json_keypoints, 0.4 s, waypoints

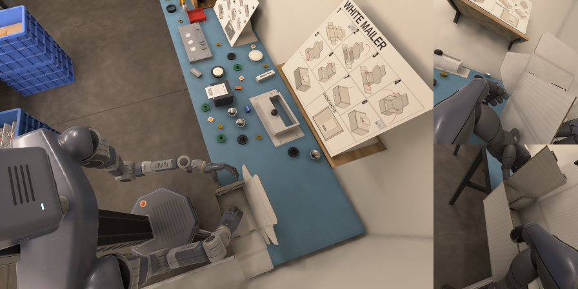R 442 -202 819, 11 -16 -98, 71 70 -3, 95, tips 15 -8 123, 21 98 126, 4 107 125, -13 107 122, -28 104 102. L 516 -45 872, 28 -91 -30, -92 -17 -34, 60, tips 15 -9 122, 21 -84 126, 4 -84 125, -12 -85 122, -28 -87 109. Base. Camera 399 -208 1824, 13 36 -93, 92 -40 -2
{"right": {"points": [428.5, -182.9, 937.2, 400.8, -242.5, 821.5, 482.6, -161.6, 817.4], "thumb": [15.4, -7.8, 123.1], "index": [20.8, 97.8, 126.0], "middle": [4.0, 106.9, 124.7], "ring": [-12.5, 106.7, 121.6], "little": [-28.0, 104.4, 102.2]}, "left": {"points": [481.8, 64.2, 908.9, 478.8, -51.9, 858.9, 552.7, -37.9, 885.9], "thumb": [15.5, -9.0, 122.1], "index": [21.1, -84.0, 125.6], "middle": [4.0, -83.8, 124.9], "ring": [-12.5, -85.2, 122.1], "little": [-27.7, -87.1, 109.1]}, "base": [0.0, 0.0, 0.000]}

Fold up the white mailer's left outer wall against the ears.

{"right": {"points": [430.7, -177.4, 924.4, 398.3, -241.1, 811.9, 478.7, -158.4, 801.6], "thumb": [15.4, -11.8, 123.1], "index": [27.8, 100.3, 125.6], "middle": [4.0, 106.7, 124.8], "ring": [-12.6, 106.7, 121.6], "little": [-28.2, 104.3, 102.2]}, "left": {"points": [473.1, 50.5, 921.4, 477.3, -59.6, 858.4, 543.4, -54.3, 907.9], "thumb": [22.5, -6.6, 123.0], "index": [21.1, -84.6, 125.1], "middle": [4.0, -84.0, 125.0], "ring": [-12.5, -85.8, 122.0], "little": [-28.0, -87.3, 109.6]}, "base": [-0.1, 0.0, 0.000]}
